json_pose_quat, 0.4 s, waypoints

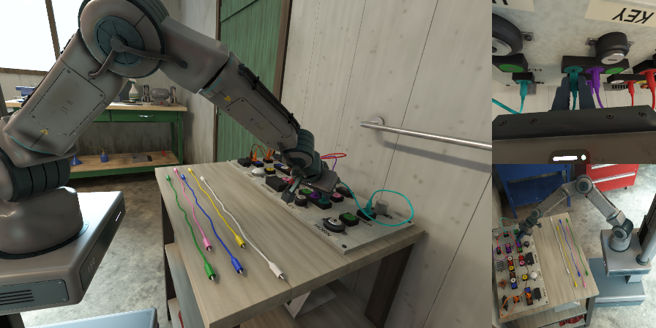R 754 -23 56, 65 35 -68, -48 88 -1, 12. Base. Camera 386 -521 318, 24 92 -31, 97 -23 7
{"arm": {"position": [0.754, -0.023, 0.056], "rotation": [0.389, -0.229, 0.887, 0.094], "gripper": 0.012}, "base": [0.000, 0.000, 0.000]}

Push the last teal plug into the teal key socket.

{"arm": {"position": [0.755, -0.023, 0.036], "rotation": [0.385, -0.229, 0.889, 0.095], "gripper": 0.000}, "base": [0.000, 0.000, -0.001]}
